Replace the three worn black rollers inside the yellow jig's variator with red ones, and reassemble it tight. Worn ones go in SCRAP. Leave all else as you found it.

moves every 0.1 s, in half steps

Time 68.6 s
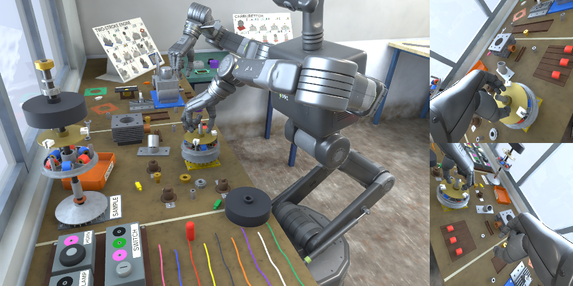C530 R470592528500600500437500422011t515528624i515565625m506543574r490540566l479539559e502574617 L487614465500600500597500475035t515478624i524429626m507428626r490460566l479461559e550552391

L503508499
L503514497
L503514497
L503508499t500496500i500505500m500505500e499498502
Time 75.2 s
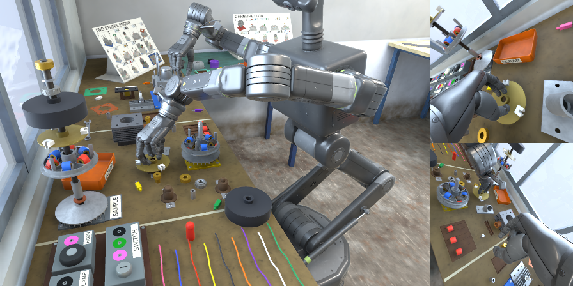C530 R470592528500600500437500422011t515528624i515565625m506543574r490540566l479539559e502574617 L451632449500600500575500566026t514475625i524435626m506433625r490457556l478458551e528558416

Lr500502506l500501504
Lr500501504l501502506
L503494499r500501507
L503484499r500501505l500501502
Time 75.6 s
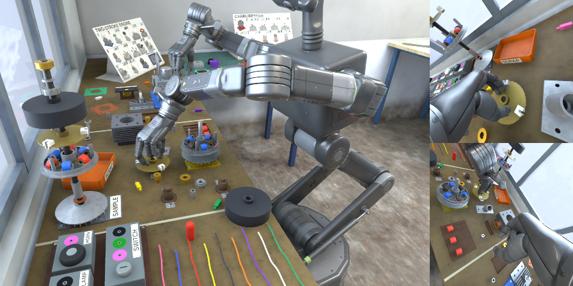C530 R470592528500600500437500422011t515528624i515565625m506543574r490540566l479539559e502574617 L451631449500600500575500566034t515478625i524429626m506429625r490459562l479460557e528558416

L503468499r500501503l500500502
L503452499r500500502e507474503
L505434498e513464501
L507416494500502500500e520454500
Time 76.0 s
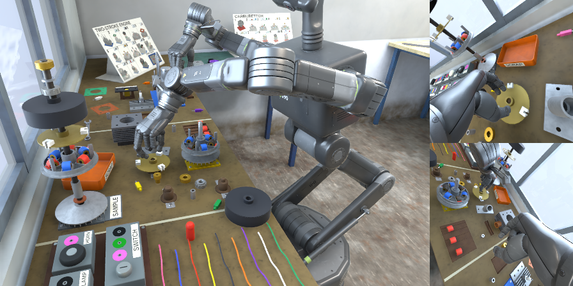C530 R470592528500600500437500422011t515528624i515565625m506543574r490540566l479539559e502574617 L451623449500600500575500566034t515478625i524429626m506429625r490460566l478460559e529553416

R504498495500502500500 L520412478500508500500l501501501e532456477
R506498485 L539424454500516500500e553462442
R512502468500506500500 L559450428500524500500e573476411
R516500448500508500500 L571468411500530500500e587482403
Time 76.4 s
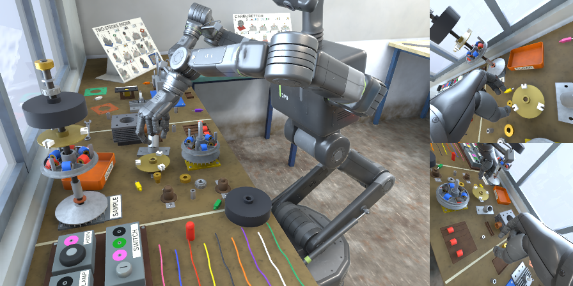C530 R471592525500600500436500423011t515528624i515565625m506543574r490540566l479539559e499573615 L458609441500600500581500558034t515478625i524429626m506429625r490459566l479461560e539545406

R522504429500512500500 L577482407501530498500
R527506411500516500500 L577486407501532498500
R530508400500520500500e423460410 L574486408500532500500
R532508394500520500500e425454392 L576488409500532500500
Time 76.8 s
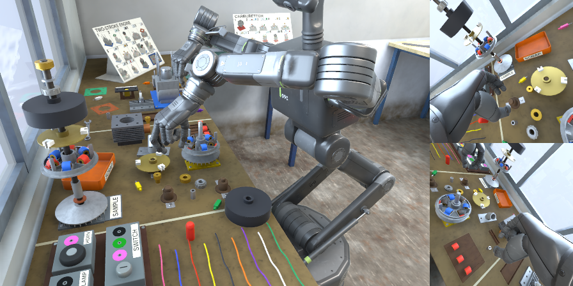C530 R475593509501600500428500430011t515528624i515565625m506543574r490540566l479539559e487568602 L472606423500600500592500539034t515478625i524429626m506429625r490459566l479461560e559546387

R530508393499520502500e432454379 L577486407500532500500
R531508392499520502500 L578486405500532500500
R531508392500520500500 L578486405500532500500e616536454
R533508392500520500500 L577486407501532498500
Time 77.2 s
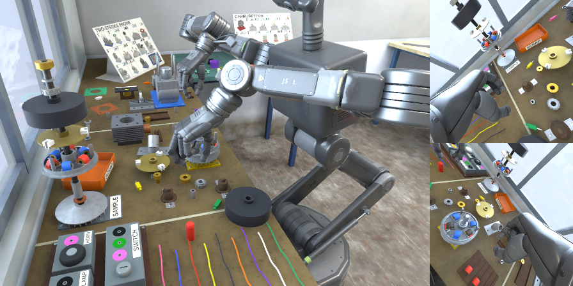C530 R481595488500600500420500441011t515528624i515565625m506543574r490540566l479539559e475559577 L487604405500600500598500519034t515478625i524429626m506429625r490459566l479461560e583553374

R529522408500522500500 L576484409500532500500
R520548433500528500500 L576486409500532500500
R512566462500530500500 L574486408498532499500
R504570485497530501500 L574486410498532499500
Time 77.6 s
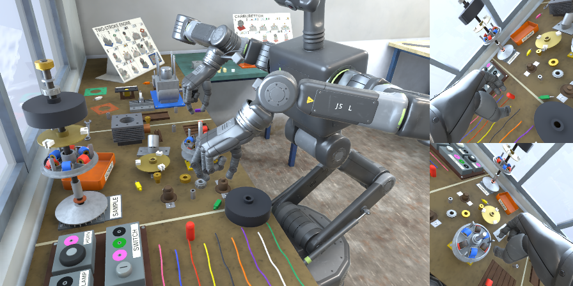C530 R485604473500600501410501456011t515528624i515565625m506543574r490540566l479539559e471557555 L502602386500600500600500498034t515478625i524429626m506429625r490459566l479461560e602562370

R503560499497522501500 L568486418498530499500
R500542504 L561488428500526500500
R500522504 L547490446498522499500
L533492464498516499500
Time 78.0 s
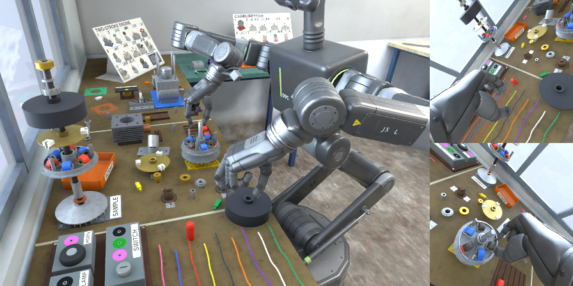C530 R485613472500600500406500465011t515528624i515565625m506543574r490540566l479539559e470562551 L514600371499600500598501480034t515478625i524429626m506429625r490459566l479461560e612568370

R501500503 L519494482
L508496492
hold
hold
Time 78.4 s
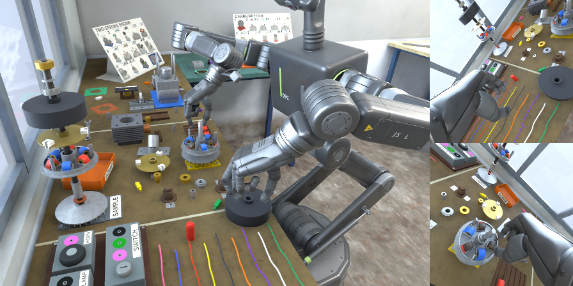C530 R485613472500600500407500464011t515528624i515565625m506543574r490540566l479539559e469562551 L516599368500600500597500476034t515478625i524429626m506429625r490459566l479461560e614569370

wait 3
R500498504 L499496506
R498498506
hold
hold
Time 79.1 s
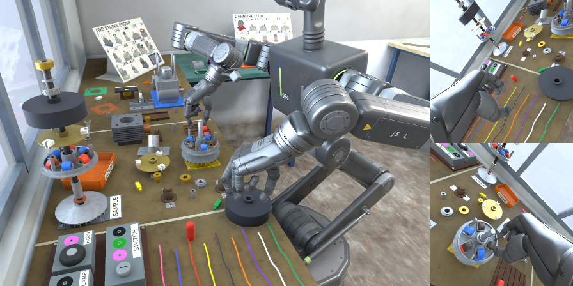C530 R485613473500600500407500464011t515528624i515565625m506543574r490540566l479539559e469562551 L516599369500600500597500476034t515478625i524429626m506429625r490459566l479461560e613569370

hold
R502506501500496500500
R502516501500494500500
R501526503
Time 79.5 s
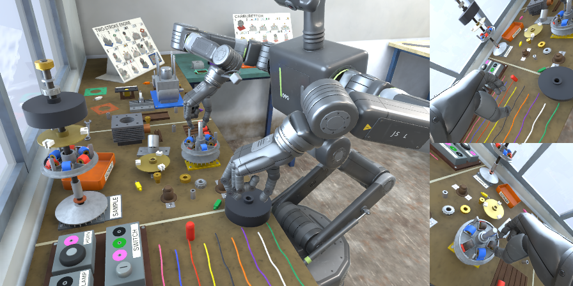C530 R485615473500600500407500462011t515528624i515565625m506543574r490540566l479539559e469563552 L516599369500600500597500476034t515478625i524429626m506429625r490459566l479461560e613569370

R501530503500498500500
R501530503
R501526503
R501518503
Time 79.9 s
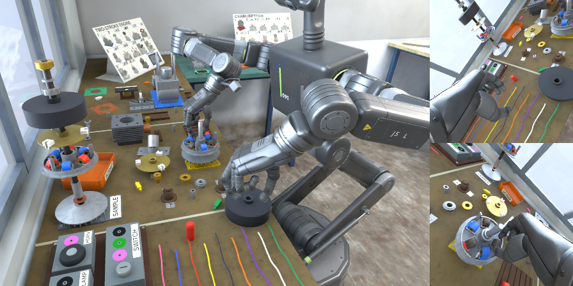C530 R485621473500600500408500462011t515528624i515565625m506543574r490540566l479539559e469566551 L516599369500600500597500476034t515478625i524429626m506429625r490459566l479461560e613569370

R501512503t500502500i500497500
R501506503t500505500i500495500
hold
R501500503t500504500i500495500
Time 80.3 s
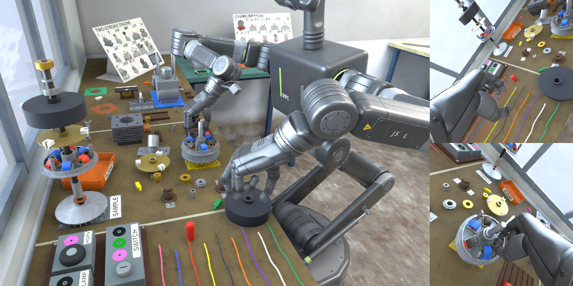C530 R485623473500600500408500462006t515531624i515561626m506543574r490540566l479539559e468567551 L516599369500600500597500476034t515478625i524429626m506429625r490459566l479461560e613569370

Rt500501499i500497499
Rt501506498i501493497m500500499r500500499l500500499
Rt501510497i502489496m500500497r500500497l501500497
Rt501511497
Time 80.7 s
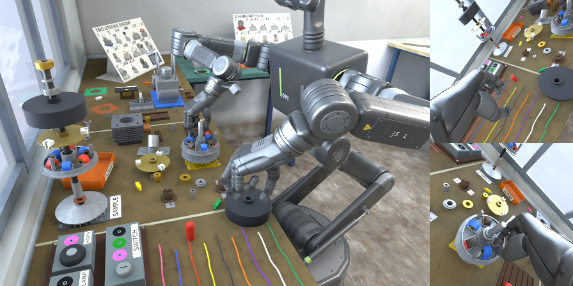C530 R485623473500600500408500462005t515532624i516560625m506544572r490540564l479539557e468567551 L516599369500600500597500476034t515478625i524429626m506429625r490459566l479461560e613569370

Rm500500497r500500497
Rm500500497r500500497l501500498
R499494502m500500497l500500498
R499484502m500500497r500500497l500500498
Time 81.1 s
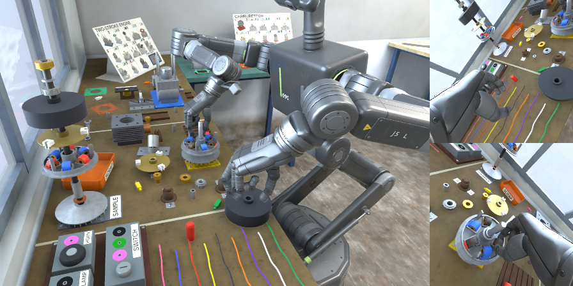C530 R485622473500600500408500462005t515532624i516560625m506544569r490540561l479539555e468567551 L516599369500600500597500476034t515478625i524429626m506429625r490459566l479461560e613569370

R501472503m500500497r500500497l500500498
R501462503
R501446503m500500497r500501498l500501498
R501424503
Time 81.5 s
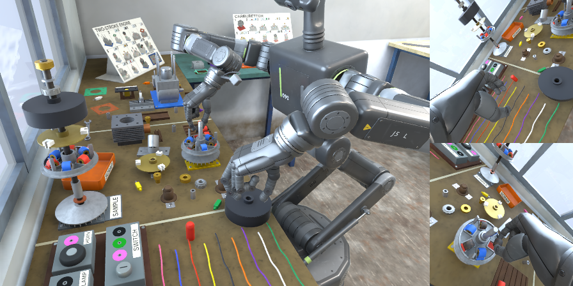C530 R485614473500600500408500462005t515532624i516560625m506544565r490540558l479540553e469564552 L516599369500600500597500476034t515478625i524429626m506429625r490459566l479461560e613569370

R496406500500504500500m500500497r500501498
R486398498500506500500e515442504
R463418491500506500500m500501498r499501499l500501499 Le501494503
R427456482499506502500
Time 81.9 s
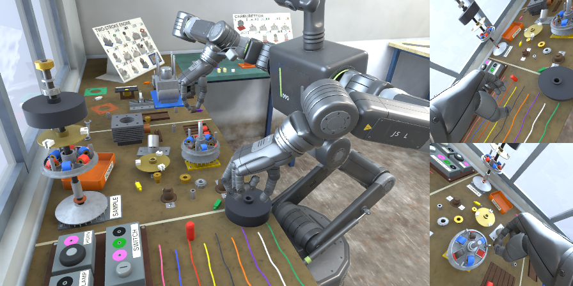C530 R480597471500600500406500465005t515532624i516560625m506545563r490541557l478541552e472554553 L516599369500600500597500476034t515478625i524429626m506429625r490459566l479461560e613568370

R399494476498506504500
R385514473r500502499 L498498504
R384518472498504504500
R383518469498504504500
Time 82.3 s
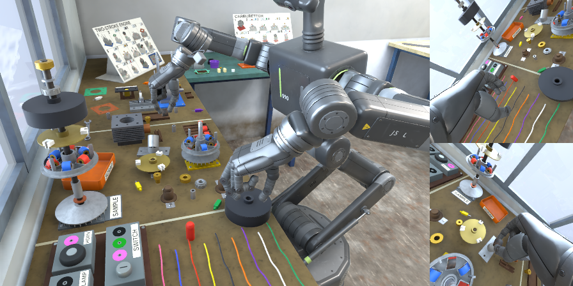C530 R457599465499600500405499468005t515532624i516560625m506545562r490543556l478541551e471558553 L515599369500600500597500476034t515478625i524429626m506429625r490459566l479461560e613568370

R384520470498504506500
R384520470
R384520472498504506500
R383520469
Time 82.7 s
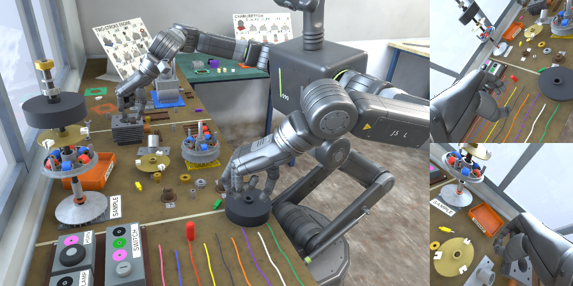C530 R434603459497600499405497470005t515532624i516560625m506545562r490543556l478541551e469562547 L516599369500600500597500476034t515478625i524429626m506429625r490459566l479461560e613568370

R384520470498504506500
R383520469498504506500
R392530473
R408546476498502504500
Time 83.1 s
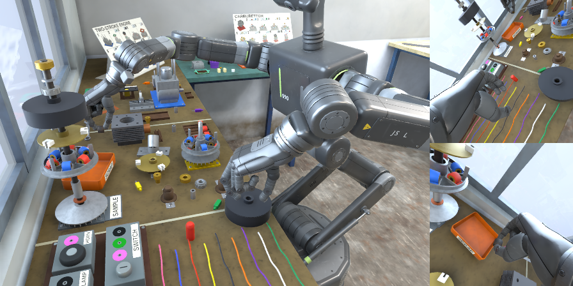C530 R412608453495600499404495472005t515532624i516560625m506545562r490543556l478541551e470567536 L516599369500600500597500476034t515478625i524429626m506429625r490459566l479461560e614568370

R437564484498502504500
R468576493
R492572499t502510497
R501552503
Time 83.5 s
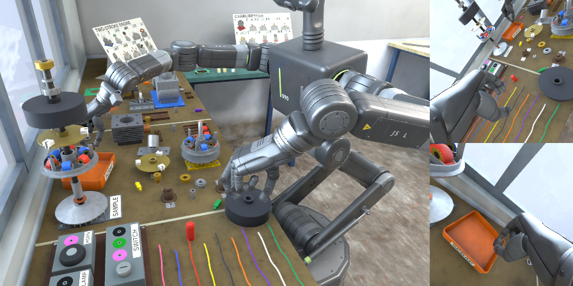C530 R406622451494600498404494473005t515532624i516560625m506545562r490543556l478541551e470574530 L516599369500600500597500476034t515478625i524429626m506429625r490459566l479461560e614568370

R501528503
hold
R502502501
hold
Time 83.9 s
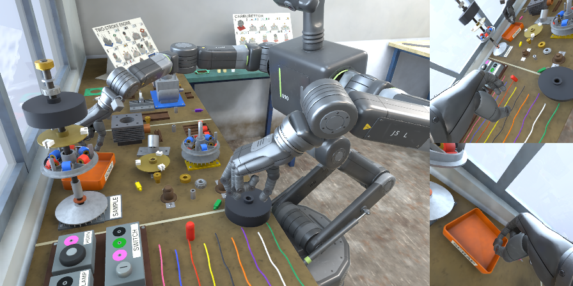C530 R406625451494600498404493473005t515532624i516560625m506545562r490543556l478541551e470576530 L516599369500600500597500476034t515478625i524429626m506429625r490459566l479461560e614568370

hold
R501504503
R499514502
R499530502
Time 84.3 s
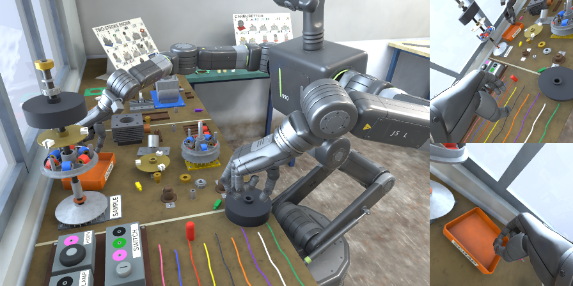C530 R406627451494600498404493473005t515532624i516560625m506545562r490543556l478541551e470577530 L516599369500600500597500476034t515478625i524429626m506429625r490459566l479461560e614568370

R501542503
R500542504
R501532503
R501518503
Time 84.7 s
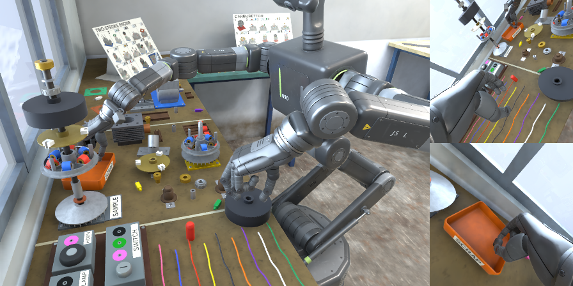C530 R406635451494600498404494473005t515532624i516560625m506545562r490543556l478541551e470581529 L516599369500600500597500476034t515478625i524429626m506429625r490459566l479461560e614568370

R503510503t501508498i501493498
R501504503t500503499i500498499
Rt500499500i500501500
Rt500498500i500501500
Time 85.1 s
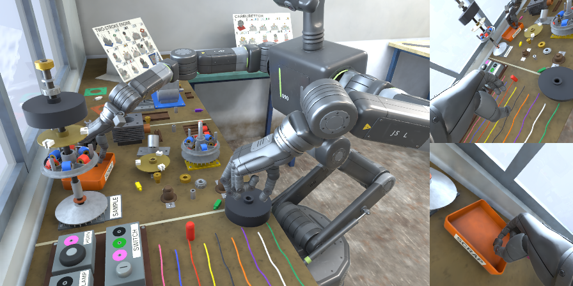C530 R406636451494600498404493473007t515531624i516561625m506545562r490543556l478541551e470582529 L516599369500600500597500476034t515478625i524429626m506429625r490459566l479461560e614568370

R501498503t500498500i500501500
Rt500498500i500502500
Rt500496500i500504500
Rt500497500i499505500m500499503r500498502l500499501
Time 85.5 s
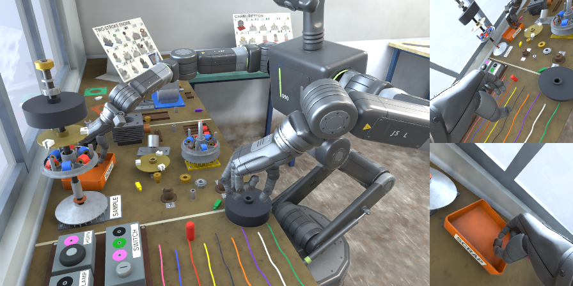C530 R406636451494600498404493473012t515528624i516564625m506545562r490543556l478541551e470582529 L516599369500600500597500476034t515478625i524429626m506429625r490459566l479461560e614568370

Rm500499504r500499504l501497503
Rt500499500m500500506r500497504l501498505
Ri500501500m500500504r500499506
R501496503m500498505r500499503
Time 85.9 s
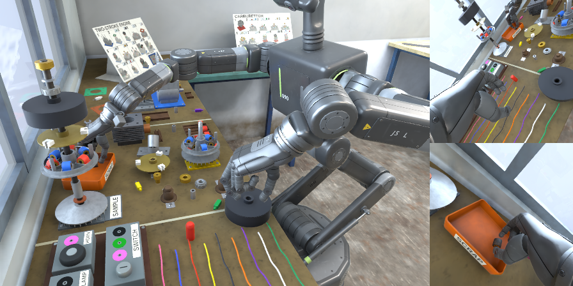C530 R406636451494600498404493473015t515527624i515568625m506544568r490540562l479539556e470582529 L516599369500600500597500476034t515478625i524429626m506429625r490459566l479461560e614568370

R501490503m500498504r500500502l500500502
R501478503m500499504r500500502
R501458503l500500502
R501440503r500500502
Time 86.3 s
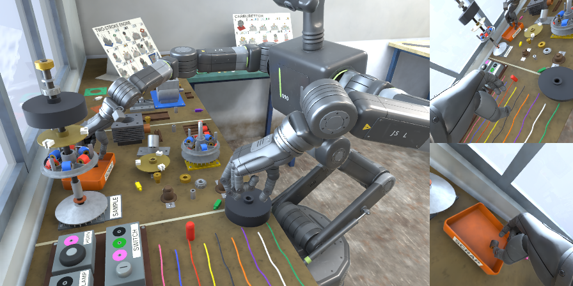C530 R406631451494600498404493473014t515526624i515568625m507542573r490540564l478539558e470580529 L516599369500600500597500476034t515478625i524429626m506429625r490459566l479461560e614568370

R503416503m500501501r500500502l501500502
R505400504500504500500
R520408513500520500500m500501501
R542432524500540500500
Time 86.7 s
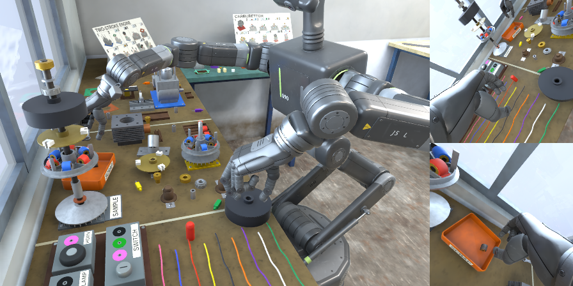C530 R408614452493600499402493481014t515526624i515568625m507543574r490540566l479539560e471571530 L516599369500600500597500476034t515478625i524429626m506429625r490459566l479461560e614568370

R566464539499564497500
R582486553499584497500
R591498556499594497500
R595500558499596497500e508484475
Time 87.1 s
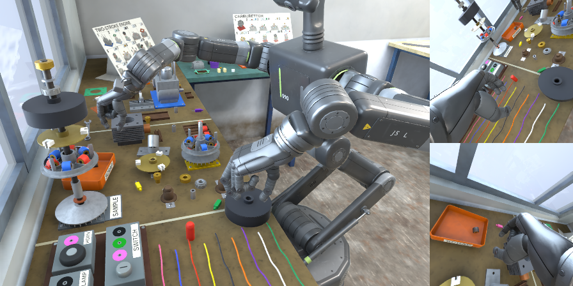C530 R424611462494600500407495536014t515526624i515568625m507543574r490540566l479539560e471566530 L516599369500600500597500476034t515478625i524429626m506429625r490459566l479461560e614568370

R595502558500596496500e514466471
R597502559500598496500e519452471
R597500559502598496500e521450476
R594502560502598496500e520454485
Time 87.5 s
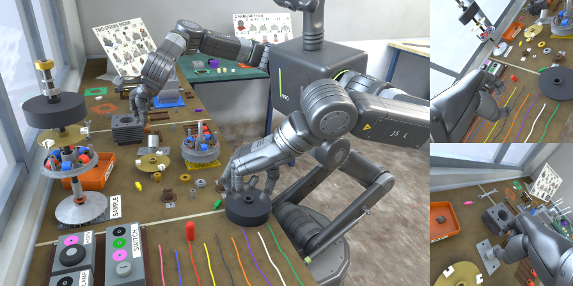C530 R442611473497600502447496585014t515526624i515568625m507543574r490540566l479539560e474558527 L516599369500600500597500476034t515478625i524429626m506429625r490459566l479461560e613568370

R594502560499598497500e519446495
R596502561499598497500e516450509 Le498504499
R596502561499598497500e506468527
R594500560499598497500e494486543
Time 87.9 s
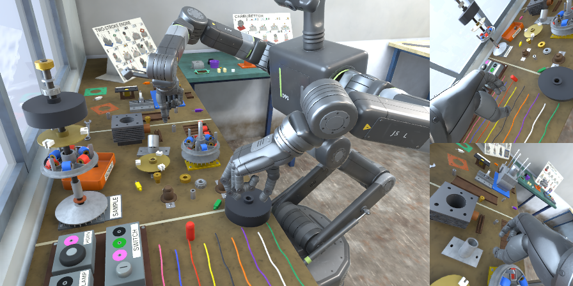C530 R461612484499600502510498600014t515526624i515568625m507543574r490540566l479539560e477549529 L516599369500600500597500476034t515478625i524429626m506429625r490459566l479461560e613568370

R594502560496600498500e488492563
R594504560496598498500e490490579
R597500559496600498500
R597502559497598497500
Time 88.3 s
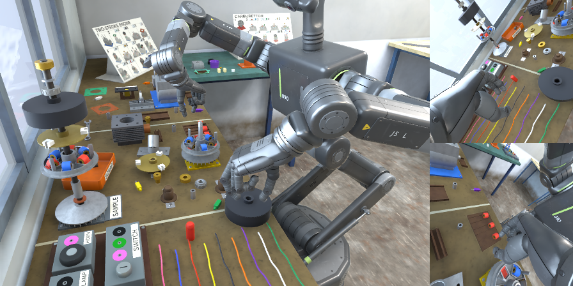C530 R479612495499600501568500573014t515526624i515568625m507543574r490540566l479539560e475546544 L516599369500600500597500476034t515478625i524429626m506429625r490459566l479461560e613568370

R588514553497590497500
R576532546499576497500
R548554529499550497500
R524568515499526497500e492522518
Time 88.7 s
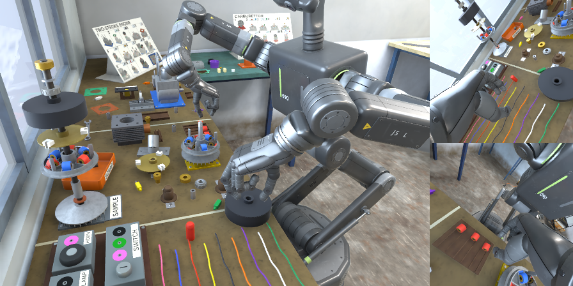C530 R491620502500600500593500537014t515526624i515568625m507543574r490540566l479539560e475547561 L516599369500600500597500476034t515478625i524429626m506429625r490459566l479461560e613568370

R507560505e490522498
R502538501
R503518503
R501506503
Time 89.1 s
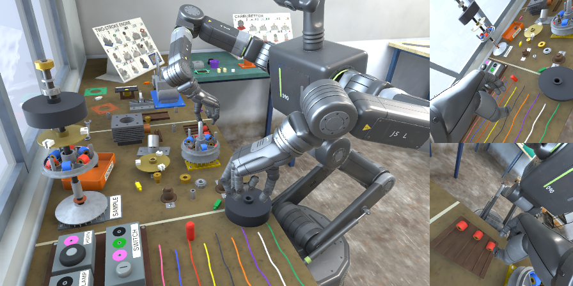C530 R492627503500600500594500535014t515526624i515568625m507543574r490540566l479539560e474550560 L516599369500600500597500476034t515478625i524429626m506429625r490459566l479461560e613568370

R501500503
hold
hold
R499506502500504500500
R497514503500508500500
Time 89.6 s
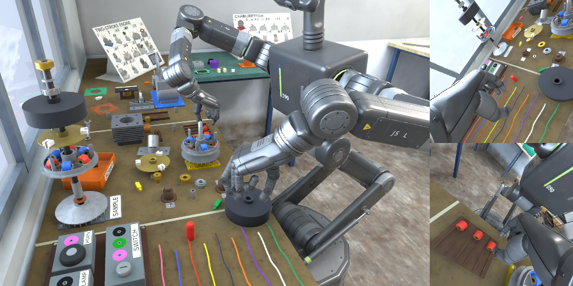C530 R492628502500600500594500534014t515526624i515568625m507543574r490540566l479539560e474551561 L516599369500600500597500476034t515478625i524429626m506429625r490459566l479461560e613568370

R497524503
R498530504499504502500
R501530503
R501524503
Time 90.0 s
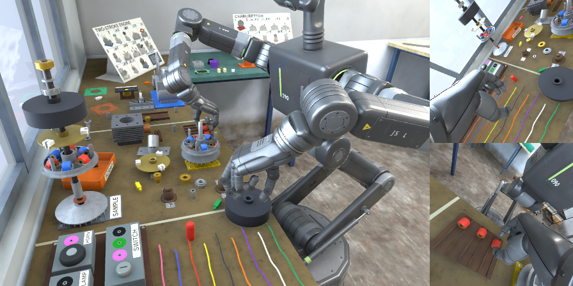C530 R491634503500600500595500531014t515526624i515568625m507543574r490540566l479539560e473553560 L516599369500600500597500476034t515478625i524429626m506429625r490459566l479461560e613568370

R501514503
R501508503t500501500i500497500
R501504503t500504500i500495500
R501504503i500495500
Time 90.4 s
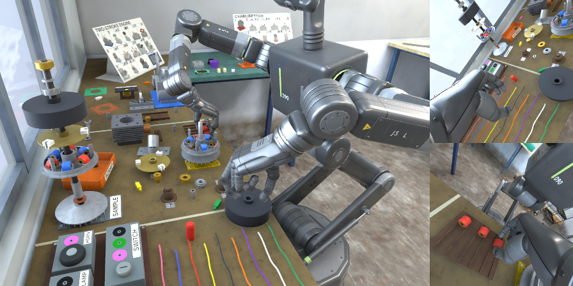C530 R491636503500600500595500531011t515529624i515565625m507543574r490540566l479539560e472555560 L516599369500600500597500476034t515478625i524429626m506429625r490459566l479461560e613568370

Ri500495500
Rt500503500i500495500
Ri501495500
Rt500503500
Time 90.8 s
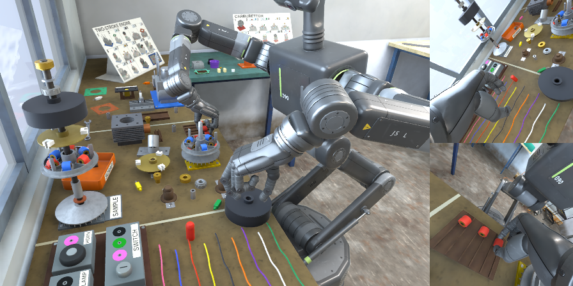C530 R491636503500600500595500531006t515531624i516561626m507543574r490540566l479539560e472555560 L516599369500600500597500476034t515478625i524429626m506429625r490459566l479461560e613568370

Rt500502500i500496499
Rt501506498i501492497m500500498r500500498l500501498
Rt501511497i502488496m500500497r500500497l500500497
R499494502i502490496m500500497l501500497
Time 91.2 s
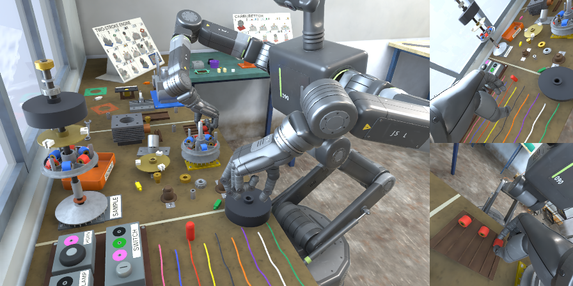C530 R491636503500600500595500531005t515531624i516559625m507543572r490540564l479539557e472555560 L516599369500600500597500476034t515478625i524429626m506429625r490459566l479461560e613568370

R501484503t501512497i502490497m500500497r500500497l501500497
R501466503m500500497r500500497
R501446503m500500497l500500498
R500424500i501489496m500500497r500500497l500500498
